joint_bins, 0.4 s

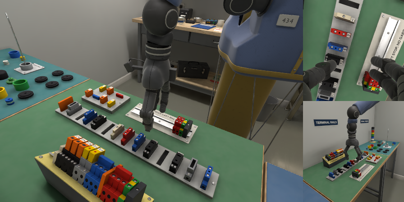R joints -30 127 12 122 -53 15 -33, 594 -490 103, 1 1 -100, -99 10 0, 71, tips 0 -48 177, 15 46 178, -15 46 179. Torso joints 629. Camera 983 -429 418, -81 -15 -56, -21 98 5

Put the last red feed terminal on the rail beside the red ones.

122 123 117 101 131 133 100 121 128 128 128 128 128 128 128 128 128 128
